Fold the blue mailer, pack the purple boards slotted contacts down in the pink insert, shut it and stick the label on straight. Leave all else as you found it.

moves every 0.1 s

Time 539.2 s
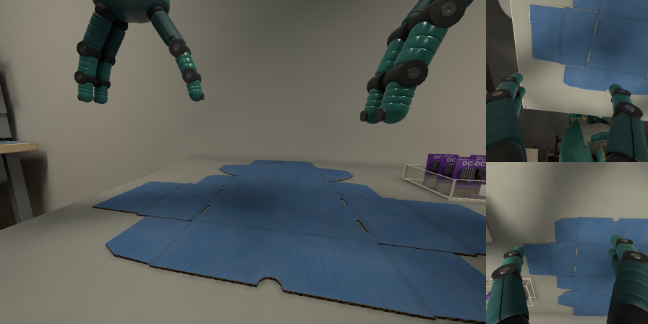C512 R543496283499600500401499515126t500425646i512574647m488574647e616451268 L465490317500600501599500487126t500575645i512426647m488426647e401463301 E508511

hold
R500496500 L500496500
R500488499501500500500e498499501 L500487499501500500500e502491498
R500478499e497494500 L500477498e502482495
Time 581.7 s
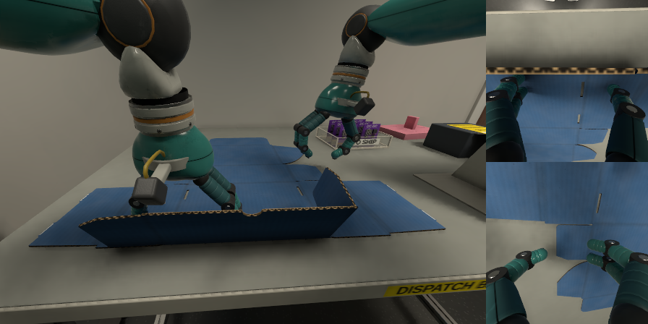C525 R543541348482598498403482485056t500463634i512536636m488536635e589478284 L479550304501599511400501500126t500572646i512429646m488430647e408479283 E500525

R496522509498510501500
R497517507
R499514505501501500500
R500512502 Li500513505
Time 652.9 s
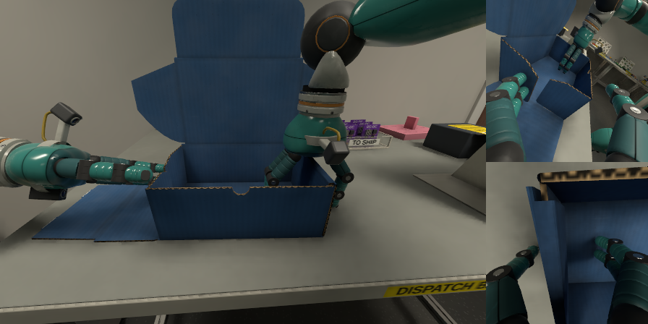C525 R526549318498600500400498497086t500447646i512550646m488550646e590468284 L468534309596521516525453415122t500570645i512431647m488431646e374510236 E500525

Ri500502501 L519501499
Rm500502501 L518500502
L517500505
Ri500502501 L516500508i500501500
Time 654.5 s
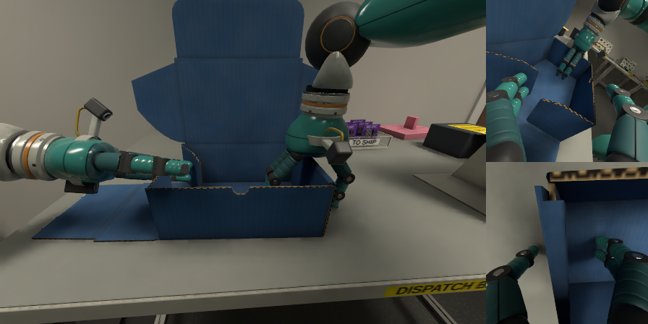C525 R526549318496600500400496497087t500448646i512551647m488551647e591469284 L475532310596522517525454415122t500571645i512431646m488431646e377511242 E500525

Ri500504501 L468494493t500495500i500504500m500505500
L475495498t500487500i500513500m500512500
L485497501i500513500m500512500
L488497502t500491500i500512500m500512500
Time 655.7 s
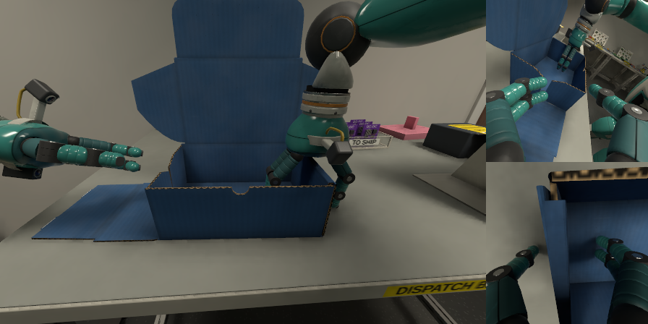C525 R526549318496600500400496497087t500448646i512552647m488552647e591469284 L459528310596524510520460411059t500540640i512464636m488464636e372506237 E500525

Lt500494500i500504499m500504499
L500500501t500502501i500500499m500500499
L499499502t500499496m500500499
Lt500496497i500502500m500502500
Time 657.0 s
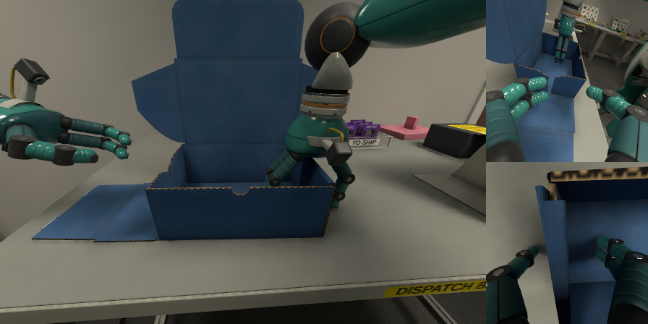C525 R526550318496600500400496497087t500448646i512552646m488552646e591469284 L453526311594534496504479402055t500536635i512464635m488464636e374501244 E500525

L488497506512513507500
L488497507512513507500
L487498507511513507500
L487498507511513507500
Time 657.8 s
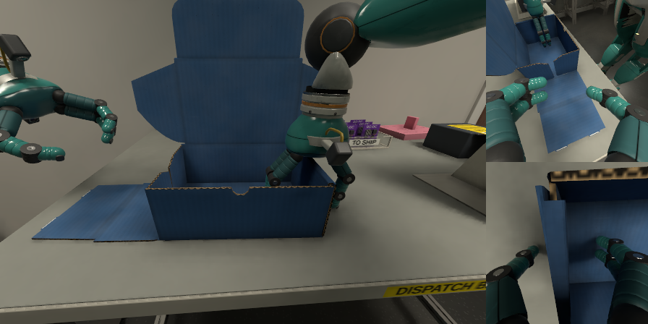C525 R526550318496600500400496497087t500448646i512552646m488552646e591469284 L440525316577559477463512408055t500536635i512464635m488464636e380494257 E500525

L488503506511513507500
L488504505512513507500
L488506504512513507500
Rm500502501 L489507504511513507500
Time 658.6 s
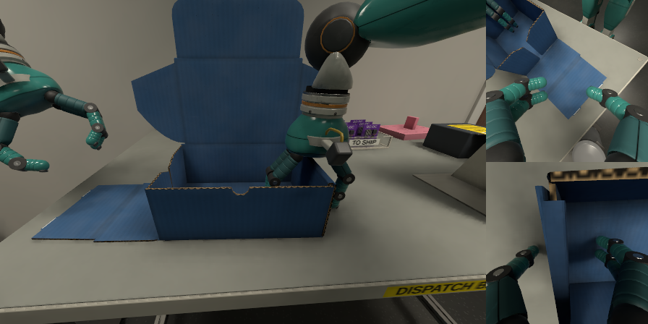C525 R526549318496600500400496497087t500448646i512552646m488552646e591469284 L431530319554581475429528436055t500536635i512464635m488464636e382489262 E500525

L492511501511513507500e496495498
L492512501512513507500
L492512501512513507500
L493512502512513507500
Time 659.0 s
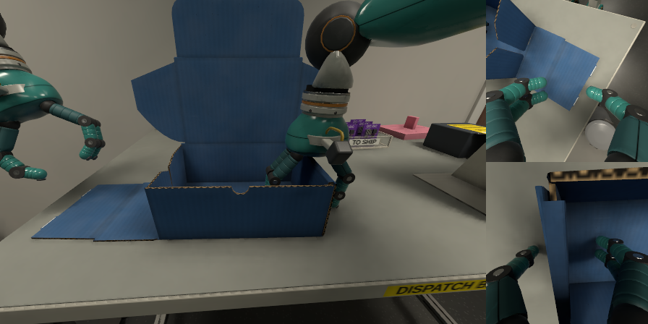C525 R526549318496600501400496497087t500448646i512551646m488552646e591469284 L426535319538591482413529460055t500536635i512464635m488464636e380488260 E500525

L494513501511513507500
Ri500505501 L495514500511512506500
L497514501512512506500
L499514501512513507500
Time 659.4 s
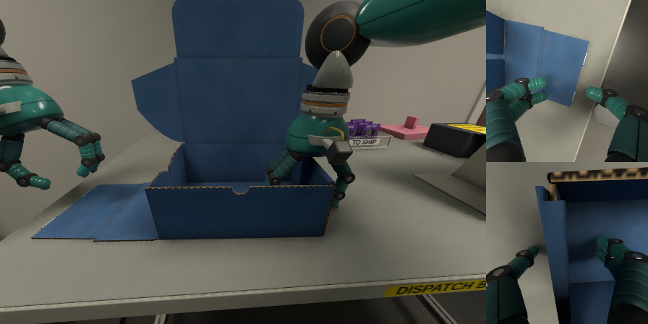C525 R526549318496600500400496497087t500448646i512551647m488552647e591469284 L424541319526596493405524483055t500536635i512464635m488464636e378488258 E500525

L501515500510512506500
L504514501508509505500
Ri500505500 L505513501506506504500
L504511500
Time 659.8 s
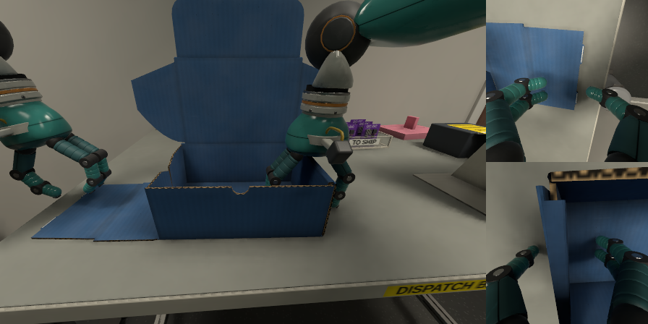C525 R526549318496600500400496497087t500448646i512551647m488552647e591469284 L426547319519598500402519497055t500536635i512464635m488464636e377490256 E500525

L502510500
L500510501
L500510502
L500508501
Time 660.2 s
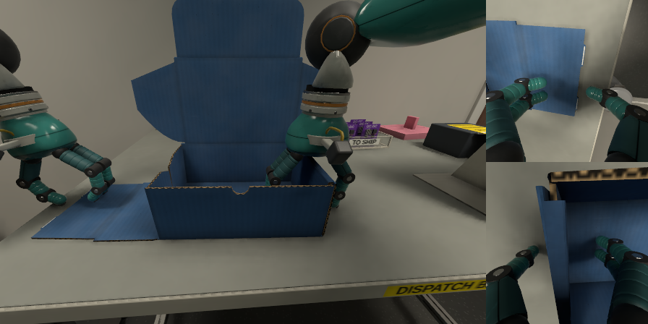C525 R526549318496600500400496497087t500448646i512552647m488552647e591469284 L426551319519598501402519497055t500536635i512464635m488464636e378492256 E500525

L500506501
hold
Rm500502500 L500503501
Lt500502501
hold
L503502500
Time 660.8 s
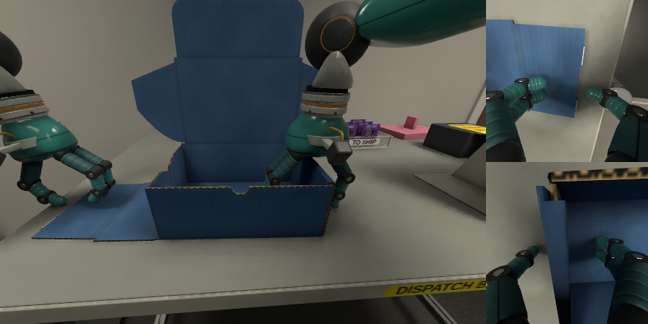C525 R526549318496600500400496497087t500448646i512552647m488552646e591469284 L426552319518598501402518497055t500536634i512464635m488464636e378492256 E500525

L508502498
L510502498
L510502499t500501501
L509502500
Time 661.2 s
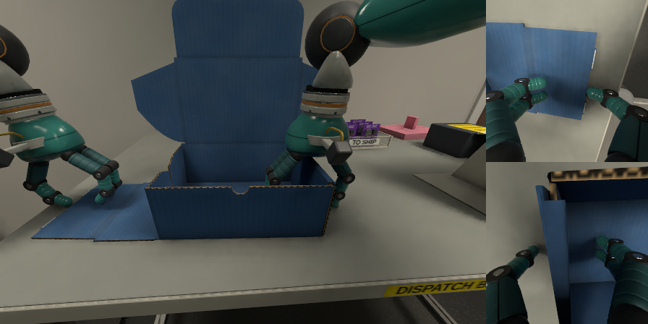C525 R526549318496600500400496497087t500448646i512552646m488552646e591469284 L430551319518598501402518497056t500537634i512464635m488464636e379493257 E500525

L507502501
L505502501t500500501
hold
L501504500t500493495i500505495m500505495
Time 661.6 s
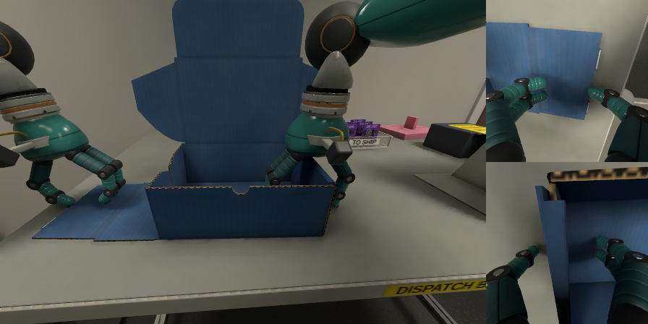C525 R526549318496600500400496497087t500448646i512552646m488552646e591469284 L431551319518598501402518497058t500539635i512464635m488464636e379493258 E500525

L497508500500500497500
L496509501500500496500i500505497m500504496
L499504501i500502499m500502499
L501500501500501497500t500500504i500501500m500499500
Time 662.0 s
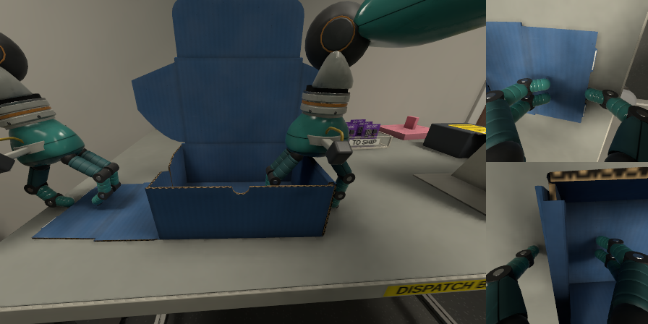C525 R526549318496600500400496497087t500448646i512552646m488552646e591469284 L430553319520598501402520497047t500534629i512470631m488469631e378494256 E500525

L502498501500501496500t500499504m500501500
L503497501500500497500i500503499m500503499
L503497501500500497500t500495498
L503495501i500503499m500503499
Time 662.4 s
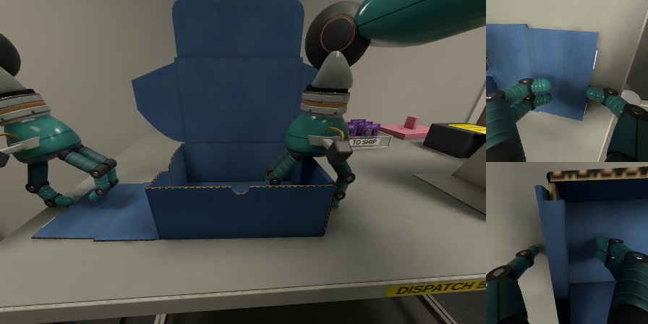C525 R526549318496600500400496497087t500448646i512551646m488552646e591469284 L430551318524597501403524498047t500536632i512472630m488472630e378493255 E500525

L504494501
L506492501499500498500t500494497i500498500m500498500
Rm500502501 L507489501499500497500
L507488501t500492497
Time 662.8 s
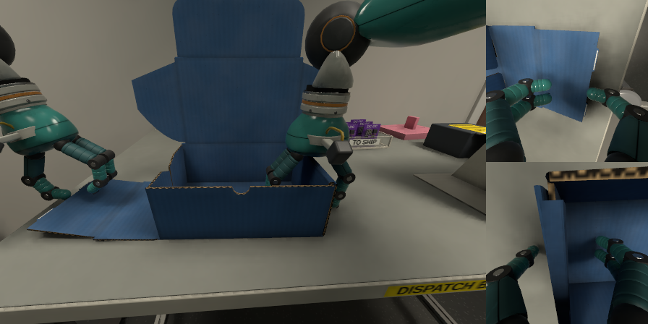C525 R526549318496600500400496497087t500448646i512551647m488551647e591469284 L431547319526597501403526497049t500537631i512471630m488471630e378492255 E500525

L508488500t500490497
L509489500t500490497
L509490500t500489497
L510491500
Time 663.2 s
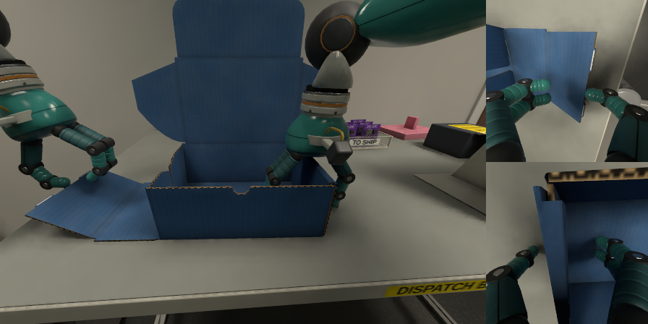C525 R526549318496600500400497497087t500448646i512551647m488551647e591469284 L432542319526597501403526497046t500534629i512471630m488470630e378490256 E500525

Ri500506500 L511492501t500490498
L513493501t500491498
L515493500500501500500t500492499
L517492500t500494501
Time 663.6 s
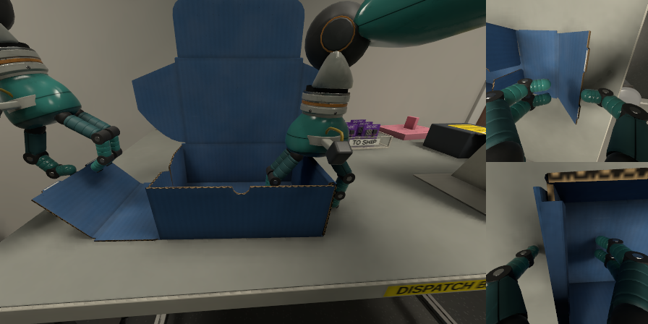C525 R526549318496600501400496497087t500447646i512551647m488551647e591469284 L435538319525597501403525497040t500528626i512471630m488470630e379489258 E500525

L519492501500500498500e505497507
Ri500506500 L520493501499500497500t500499503
L522495500499500497500t500501504
Ri500506500 L522497500500500497500t500503504
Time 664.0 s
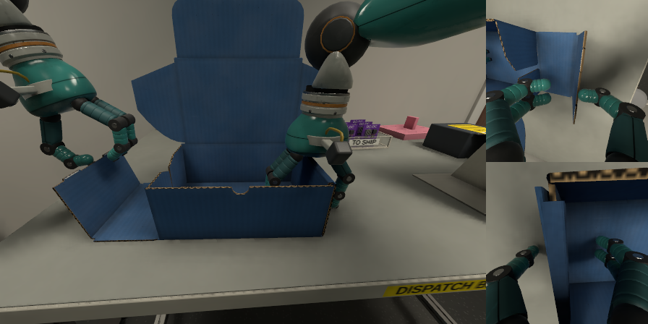C525 R526549318496600501400496497087t500447646i512552647m488552647e591469284 L444533319528596501404528497036t500524626i512471630m488470630e381488262 E500525

L522500500500501497500t500505505
L521503500499501499500t500506505
L521507500499500502500t500507505
L520512500499500506500t500508505
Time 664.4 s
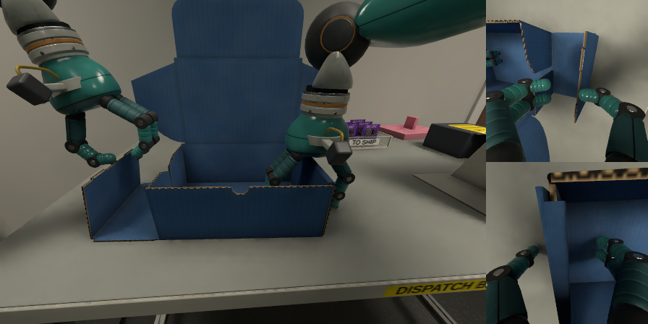C525 R526549318496600501400496497087t500447646i512552646m488552647e591469284 L453533319527596501404527498038t500526629i512471630m488470630e386489266 E500525

L517516500499500510500t500510505
L508507502500500508500t500509502i500498500m500498500
L495494501500500502500t500506500
L484493501500500501500t500499499i500501500m500501500
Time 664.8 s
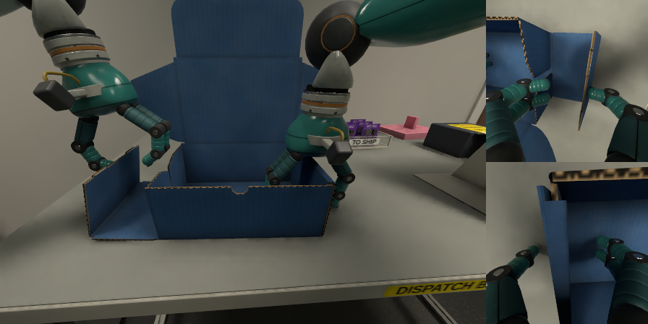C525 R526549318496600501400496497088t500447646i512552646m488552647e591469284 L455535319519598500402519498051t500537632i512469630m488469630e390489270 E500525

L481504500500500506500t500493498i500504500m500504500
L481514500500500511500t500492498
Ri500503500 L480517501500500514500t500494498
Ri500501500 L484514501499500511500t500496497i500503499m500503499
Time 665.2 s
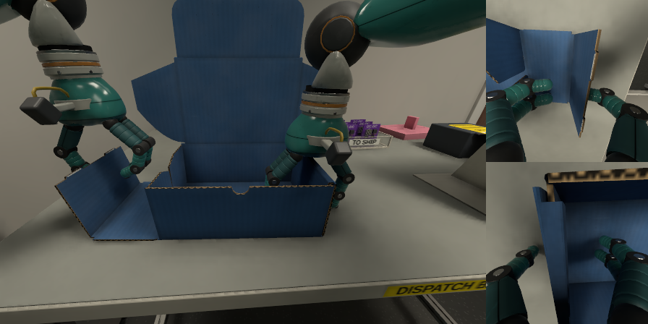C525 R526549318496600501400496497089t500448646i512556647m488551646e591469284 L445539319502600500400502498040t500530630i512473630m488473630e389487269 E500525

Ri500499500m500503501 L493507501499500505500t500494497i500505499m500506499
Ri500498500 Li500505499
Ri500497500 L500501501t500495499i500505499m500505499
Lt500495499i500505499m500504499
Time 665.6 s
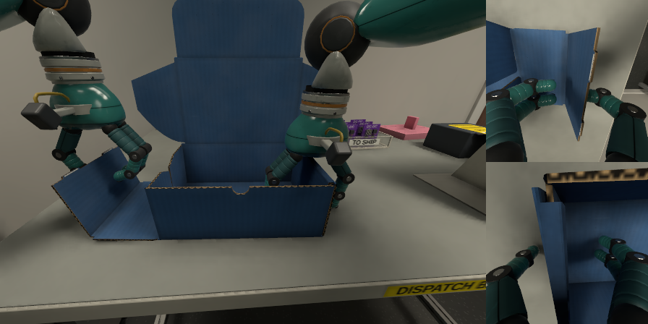C525 R526549318496600501400496497088t500448646i512555646m488551646e591469284 L444540319500600500400500498029t500524628i512479629m488479629e390487270 E500525

Ri500496500 Lt500495499i500505499m500504499
Lt500495499i500505499m500505499
Ri500496501m500504501 Lt500495499i500505499m500505499
Ri500496501 Lt500494499i500505499m500505499
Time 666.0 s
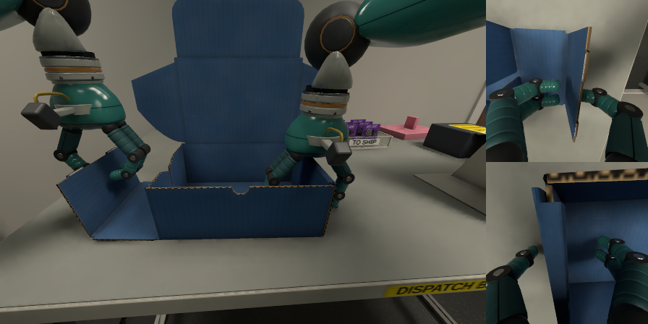C525 R526549318496600501400496497088t500447646i512553646m488551646e591469284 L444540319500600500400500498018t500519627i512484628m488484628e390487270 E500525

Lt500494499i500505500m500505500
Lt500494498i500505499m500505499
Ri500496501 Lt500494498i500505499m500506499
Rm500505501 Lt500494499i500505499m500506499
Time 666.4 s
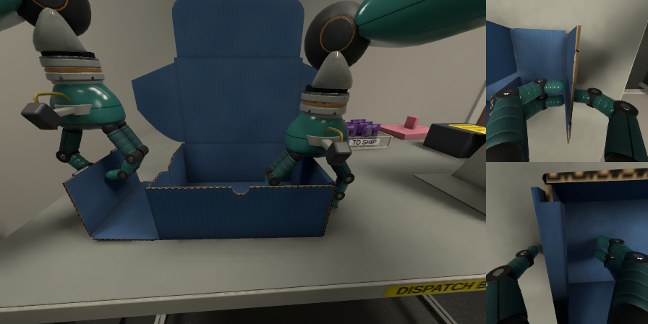C525 R526549318496600501400496497087t500447646i512553647m488551646e591469284 L444540319500600500400500498007t500513625i512489627m488489627e390487270 E500525

Ri500495501 Lt500494499i500505499m500506499
Ri500495500 Lt500494499i500506499m500505499
Lt500494498i500506499m500506499
Ri500494500m500506500 Lt500493497i500507498m500506498
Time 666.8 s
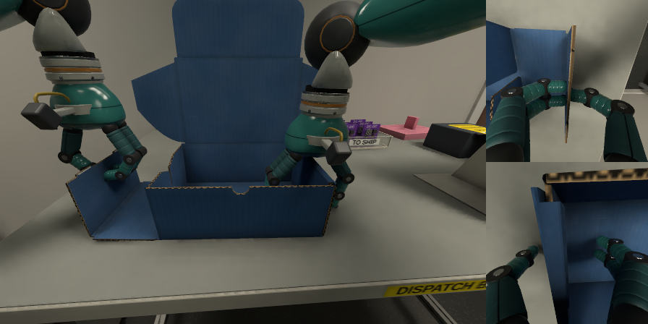C525 R526549318496600501400496497087t500447646i512552646m488551647e591469284 L444540319500600500400500498000t500509626i512493627m488493628e390487270 E500525

Lt500492496i500508497m500507497
Lt500490495m500508496
Rm500506501 Li500509496m500509496
Ri500496501 Lt500489494i500510495m500510495
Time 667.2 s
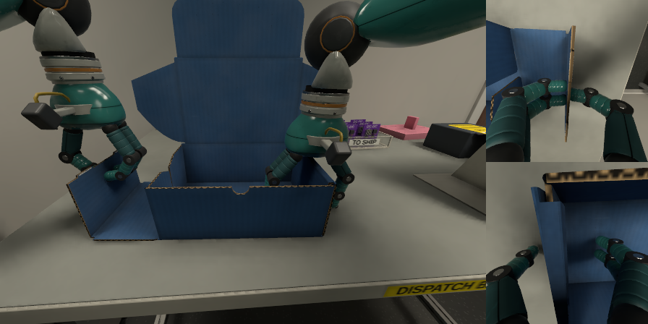C525 R526549318496600501400496497087t500447646i512551646m488551646e591469284 L444540319500600500400500498000t500509627i512493629m488494629e390487270 E500525

Rm500507501 Lt500488493i500511494m500511494
Li500511494
L502497501500500501500
L506491501500500503500
L509485501500500504500
